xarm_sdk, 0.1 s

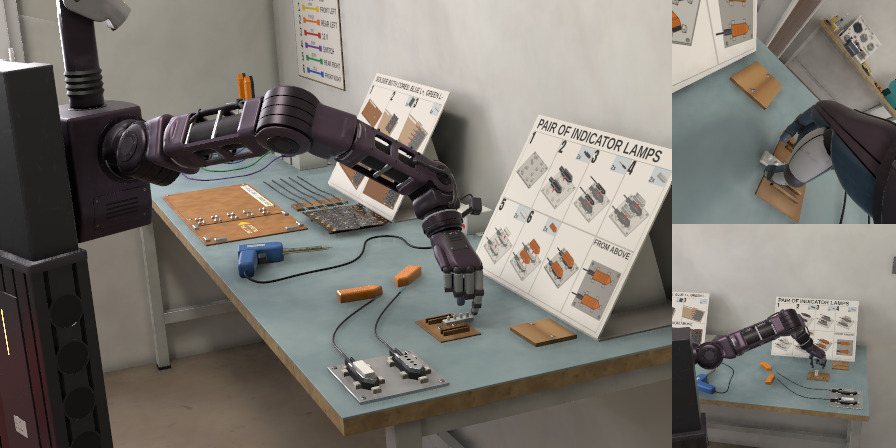R 318 -642 32, -1 0 -100, -38 -92 0, 21, tips 13 16 105, 13 63 105, 5 36 62, -8 34 55, -18 33 50. Base. Camera -879 -1715 615, 63 73 -26, 74 -67 -7
arm.set_servo_cartesian([318.3, -641.8, 32.4, 179.9, 0.4, -22.6])
arm.set_gripper_position(222)
arm.move_thumb(12.6, 16.0, 104.5)
arm.move_index(12.6, 62.7, 105.1)
arm.move_middle(5.3, 36.5, 62.0)
arm.move_ring(-8.3, 34.0, 55.2)
arm.move_little(-18.1, 33.1, 50.5)
base.move(0.0, 0.0, 0.0)

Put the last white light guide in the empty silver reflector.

arm.set_servo_cartesian([318.7, -640.8, 29.7, 179.9, 0.4, -22.6])
arm.set_gripper_position(153)
arm.move_thumb(12.6, 21.0, 103.5)
arm.move_index(12.6, 58.7, 105.1)
arm.move_middle(5.3, 36.5, 61.9)
arm.move_ring(-8.3, 34.0, 55.1)
arm.move_little(-18.1, 33.1, 49.5)
base.move(0.0, -0.1, 0.0)
